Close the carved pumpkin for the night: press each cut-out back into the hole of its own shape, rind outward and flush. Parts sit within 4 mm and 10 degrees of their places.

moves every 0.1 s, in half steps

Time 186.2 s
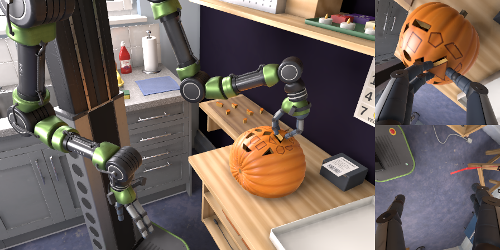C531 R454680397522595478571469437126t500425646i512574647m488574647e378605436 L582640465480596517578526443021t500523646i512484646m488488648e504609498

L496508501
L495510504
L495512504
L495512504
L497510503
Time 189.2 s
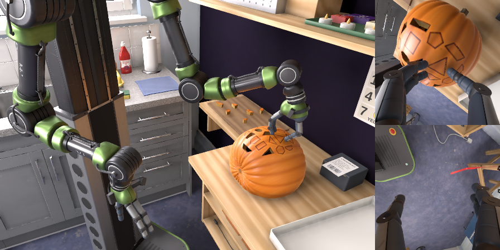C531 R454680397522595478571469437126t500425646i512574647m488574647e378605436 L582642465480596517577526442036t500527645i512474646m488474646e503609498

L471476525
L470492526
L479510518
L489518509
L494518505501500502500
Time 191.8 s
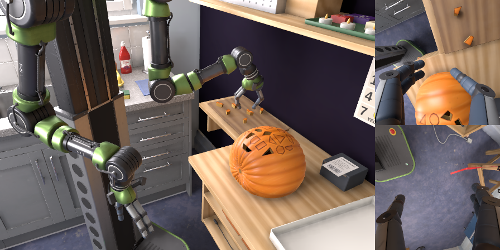C531 R454680397522595478571469437126t500425646i512574647m488574647e378605436 L562648534490599509599510504050t500535646i512467646m488467646e470614509

L474546651500454494500
L473540654503456495500
L473538654503460495500
L472540652502462496500
L472546652500464494500
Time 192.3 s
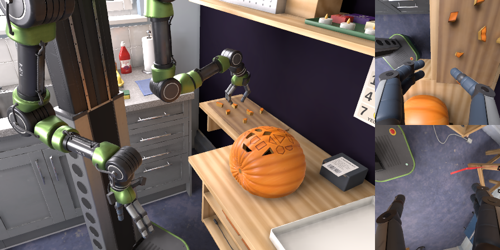C531 R454680397522595478571469437126t500425646i512574647m488574647e378605436 L556657568491599505594507535050t500535646i512467646m488467646e474614510

L468552651498464494500
L467554649496464493500
L465554650495464491500
L464552649497464490500
L464546643498466491500
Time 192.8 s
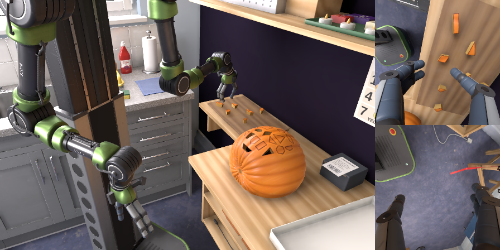C531 R454680397522595478571469437126t500425646i512574647m488574647e378605436 L549669600496600500581503559050t500535646i512467646m488467646e483613520

L466538633499470493500
L469530618502474493500
L474524599503478495500
L481526564503484497500
L490530532
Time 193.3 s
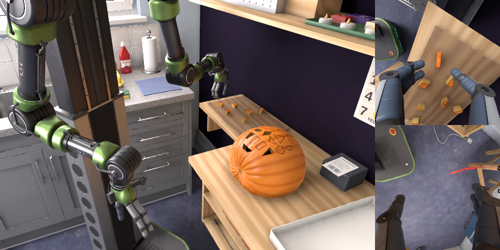C531 R454680398522595478571469437126t500425646i512574647m488574647e378605436 L543676622500600499570501572050t500535646i512467646m488467646e489610535

L496526508
L500516500
hold
L499502498
hold
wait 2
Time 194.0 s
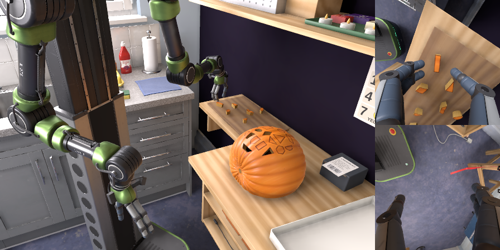C531 R454680397522595478571469437126t500425646i512574647m488574647e378605436 L543679623500600500569500572050t500535646i512467646m488467646e489610536

hold
L500498497
hold
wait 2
L499512496t500496500i500504500m500504500
L499526496t500495500
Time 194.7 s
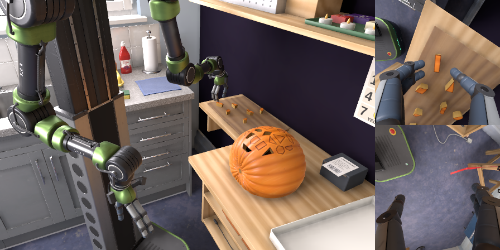C531 R454680397522595478571469437126t500425646i512574647m488574647e378605436 L544681623500600500569500572047t500533646i512468646m488469646e489610536

L499538496t500495500i500504500m500505500
L500538497t500495500i500504500m500505500
L500532497t500495500i500504500m500504500
L499522498t500495500i500504500m500504500
L499512498t500495500i500504500m500504500
